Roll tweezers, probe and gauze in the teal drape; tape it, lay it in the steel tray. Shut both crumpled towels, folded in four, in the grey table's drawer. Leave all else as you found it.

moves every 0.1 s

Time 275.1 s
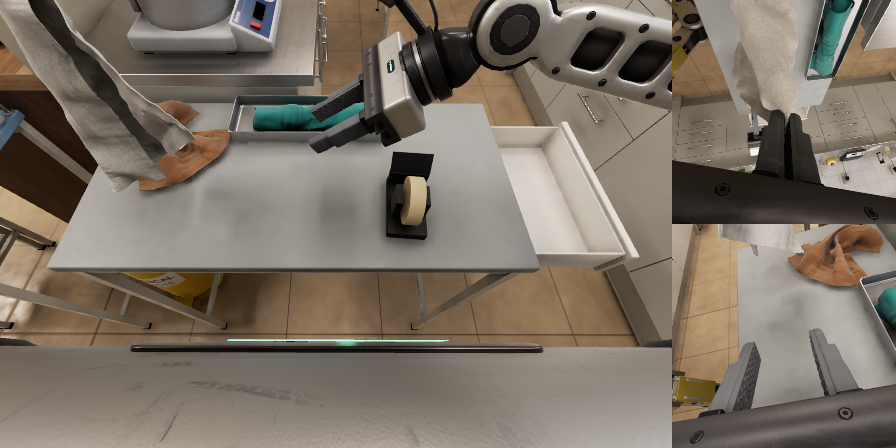C562 R493565313417555502502500600045e606539286 L434526316558580517514470594003e375519251 E500562

R484481485500503512500
R482482486501503512500
R480484487501503511500
R478486487500502510500
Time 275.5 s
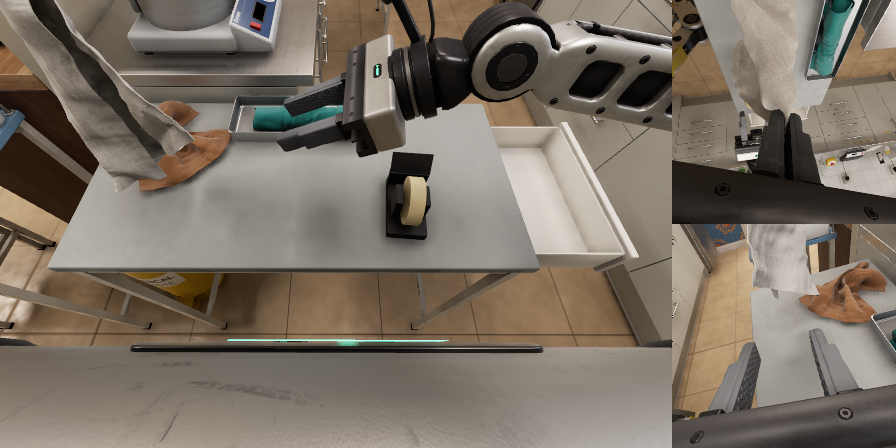C562 R485557307408540506507500600045e606540285 L434526316558580517514470594003e375519251 E500562

R476488488500502508500
R474490489500502507500
R473491490501501507500
R474493493501501507500
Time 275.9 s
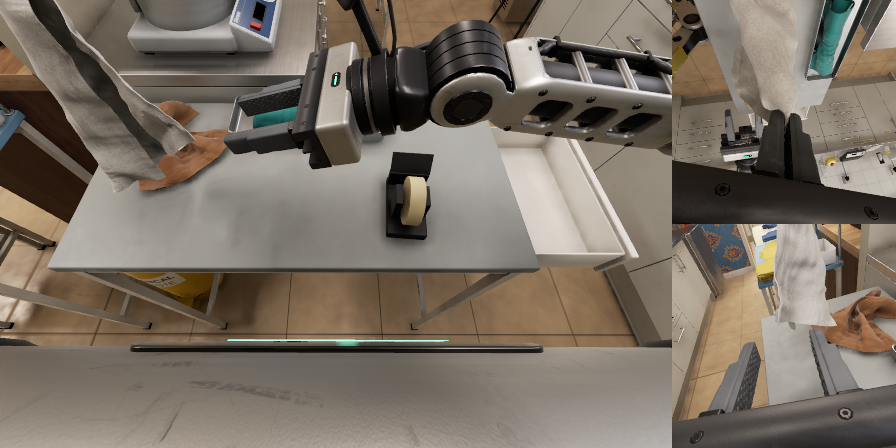C562 R475553302405530508509500600045e598544290 L434526316558580517514470594003e375519251 E500562

R480496495500501505500
R487497497500501503500
R494498499
hold
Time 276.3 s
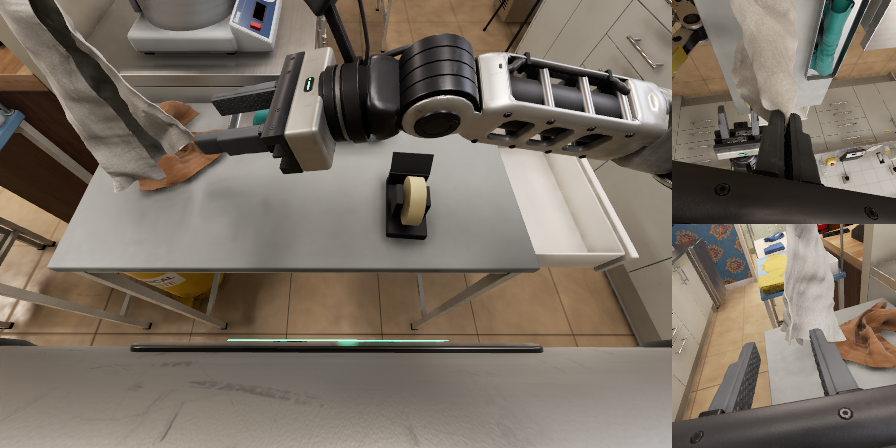C562 R468552301404525509510501600045e592550292 L434526316558580517514470594003e375519251 E500562

R500501500
hold
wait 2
R497501500500500500495
R493502501
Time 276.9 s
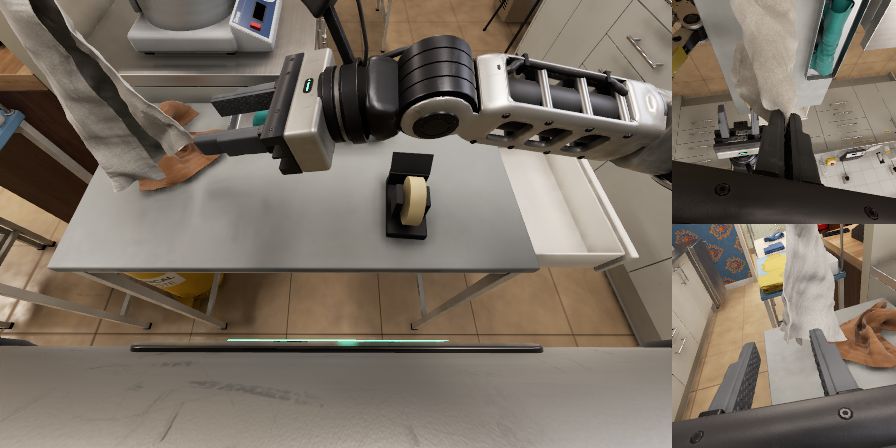C562 R468552301404525509510500600044e592550292 L434526316558580517514470594003e375519251 E500562

R488503502
R485505503
R483505503
R483505502
